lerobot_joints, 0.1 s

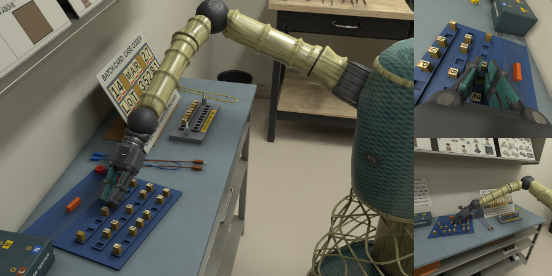R joints 123 49 41 98 101 14 9, 918 -267 52, 67 44 -60, 55 -84 0, 15. Torso joints 451. Base. Camera 1295 830 939, -45 -72 -52, -85 53 1
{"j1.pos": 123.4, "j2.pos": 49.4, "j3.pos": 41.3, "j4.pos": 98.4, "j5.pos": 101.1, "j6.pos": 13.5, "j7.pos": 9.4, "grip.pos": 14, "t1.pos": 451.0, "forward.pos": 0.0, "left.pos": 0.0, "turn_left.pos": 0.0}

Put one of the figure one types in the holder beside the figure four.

{"j1.pos": 123.4, "j2.pos": 49.4, "j3.pos": 41.6, "j4.pos": 98.3, "j5.pos": 101.4, "j6.pos": 13.8, "j7.pos": 9.2, "grip.pos": 8, "t1.pos": 451.0, "forward.pos": 0.0, "left.pos": 0.2, "turn_left.pos": 0.0}
